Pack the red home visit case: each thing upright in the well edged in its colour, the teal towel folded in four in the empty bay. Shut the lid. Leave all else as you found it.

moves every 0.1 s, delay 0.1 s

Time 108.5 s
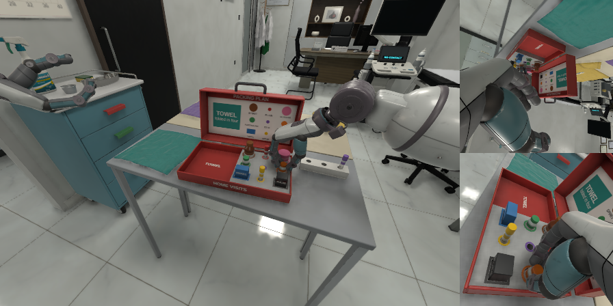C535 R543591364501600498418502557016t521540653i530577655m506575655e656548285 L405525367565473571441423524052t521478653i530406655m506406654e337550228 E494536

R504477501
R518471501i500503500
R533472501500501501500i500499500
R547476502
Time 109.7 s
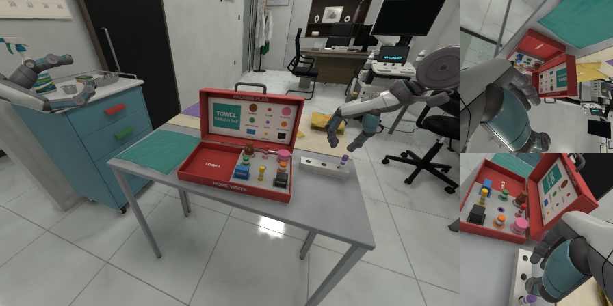C535 R589575370499600500419500559025t521535653i530581655m506581655e669540263 L405525367565473571441423524052t521478653i530406655m506406654e337550228 E494536

R519517502
R506513501
R501506501
hold
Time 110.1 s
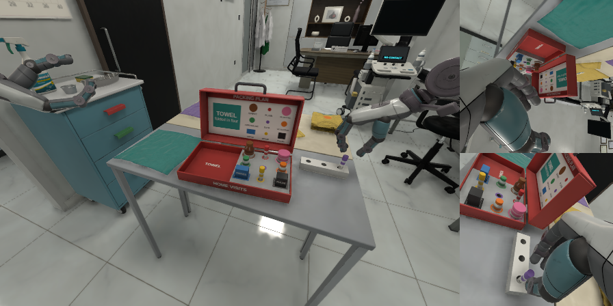C535 R596580371500600499420500560025t521535653i530581655m506581655e670541259 L405525367565473571441423524052t521478653i530406655m506406654e337550228 E494536

R500500500
hold
R500504500t500504500i500497500m500495499
R498512499t500506500i500495500m500494499
R498519499i500495500m500494500
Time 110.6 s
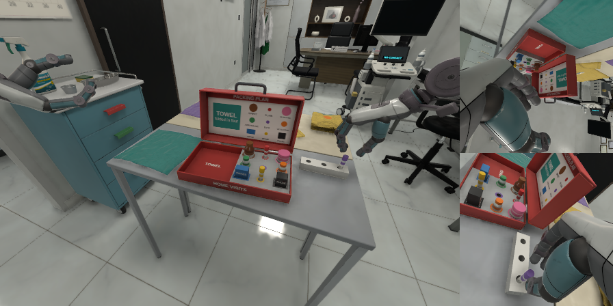C535 R596580371500600500420500560024t521536653i530580655m506580655e671541259 L405525367565473571441423524052t521478653i530406655m506406654e337550228 E494536

R499521499t500505500i500495500m500495500
R500516500t500505500i500495500m500495500
R500508500t500505500i500495500m500495500
Rt500505500i500494500m500495500
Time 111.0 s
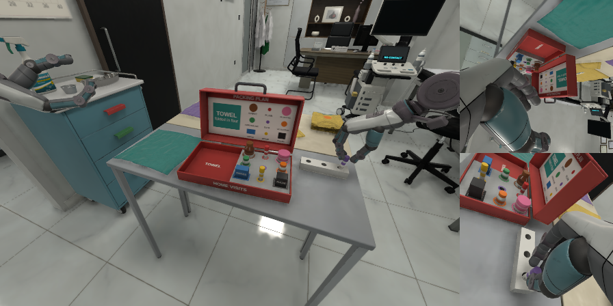C535 R596588371500600500420501560011t521542653i530574655m506573654e671542258 L405525367565473571441423524052t521478653i530406655m506406654e337550228 E494536

Rt500502499i500498499m500500499
Rt500505498i500497499m500500499
R500501500
R500494500t500504499i500499499
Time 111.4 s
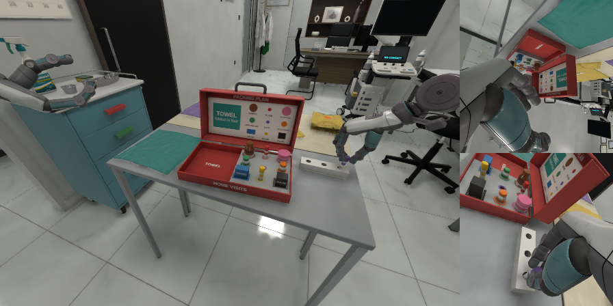C535 R596588371500600500420500560008t521543654i530572655m506572654e671542258 L405525367565473571441423524052t521478653i530406655m506406654e337550228 E494536

R500483499
R494472500i499498499
R485466499t501503499e497492510
R472468499
